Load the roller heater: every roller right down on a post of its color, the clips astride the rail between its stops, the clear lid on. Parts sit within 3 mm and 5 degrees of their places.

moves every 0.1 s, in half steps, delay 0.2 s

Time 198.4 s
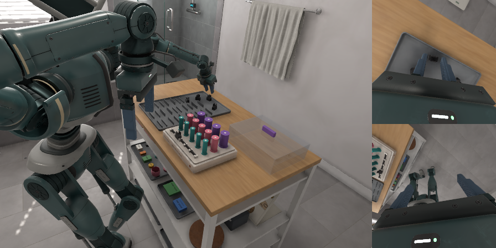C532 R479574365501600500482501402110e424533316 L545650583529591530571500430034e458575562

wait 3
L501512498501502498500
L503526499501502498494
L503532499
L501528498
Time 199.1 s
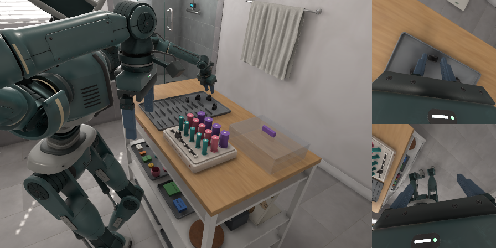C532 R479573365501600500482501402110e424533316 L545651583530591530571500430034e458575562

L498522499
L500514500500502500500
hold
hold
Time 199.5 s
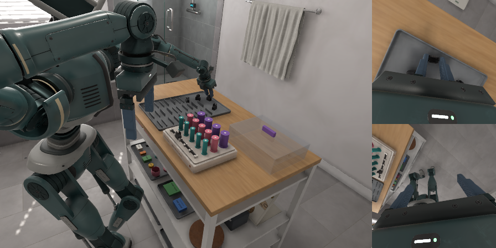C532 R479574365501600500482501402110e424533316 L546657583530590530571500429028e460577561

hold
L500500500500500500472
hold
hold
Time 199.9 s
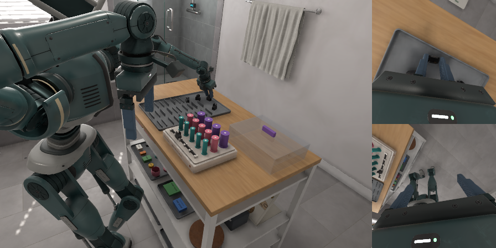C532 R479573365501600500482501402110e424533316 L546658583530590530570500429028e460577561

hold
hold
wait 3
L500486500
L500470500
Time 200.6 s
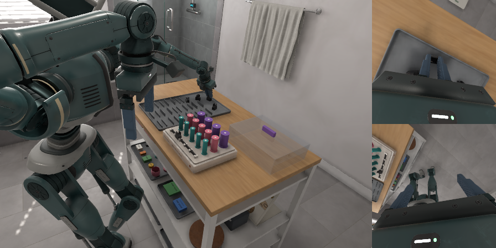C532 R479573365501600500482501402110e424533316 L546658583530590530570500429017e461577561

L499456497
L498446492
L493444474
L485448453
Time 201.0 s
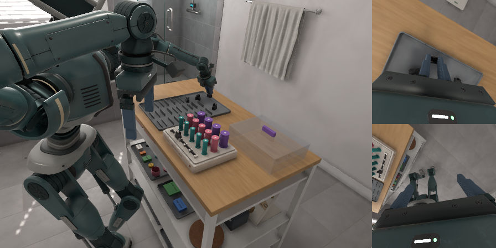C532 R479574365501600500482501402110e424533316 L545649582531590530570500429017e457575562

L478454430500502500500
L474456410500504500500
L470462401500506500500
L468466400500506500500
